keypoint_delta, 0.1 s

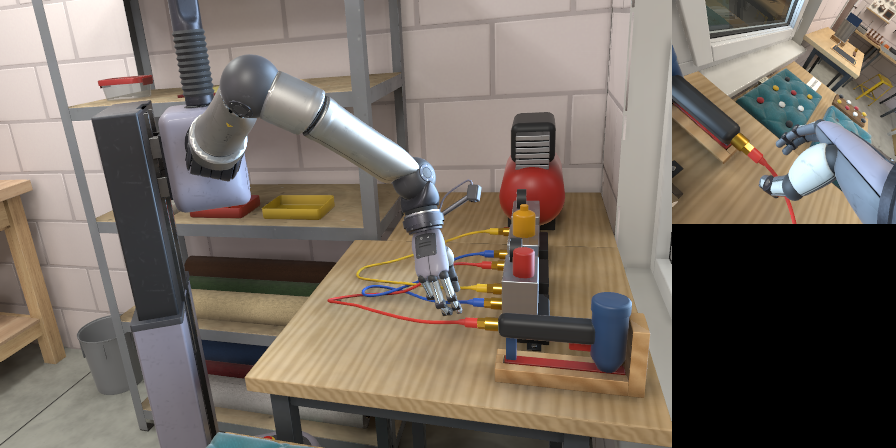R 150 426 824, 35 93 15, -27 25 -93, 40, tips 12 13 104, 20 65 105, 5 65 105, -8 34 55. Base. Camera 558, -3 33 95, 100 10 0

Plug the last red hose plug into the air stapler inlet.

R473478506494499514502502503t500500500i501501500m500500500r500500500 B500500500
